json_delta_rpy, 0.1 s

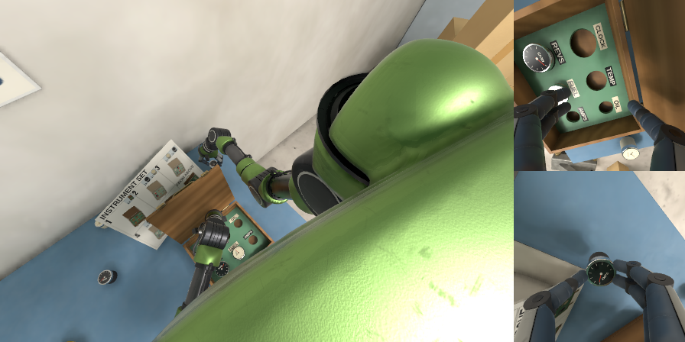R 614 -236 97, 0 0 -100, -67 -74 0, 33, tips 0 -24 144, 12 27 147, -12 25 146. L 313 -57 150, 0 0 -100, 91 -41 0, 81, tips 0 50 146, 12 -48 147, -12 -48 146. Base. Head -43 62. Camera 80 -45 1002, 34 -32 -88, -69 -73 0

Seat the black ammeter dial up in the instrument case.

{"right": {"grip": 0.15}, "left": {"position": {"x": -0.3, "y": 0.1, "z": 0.1}}}
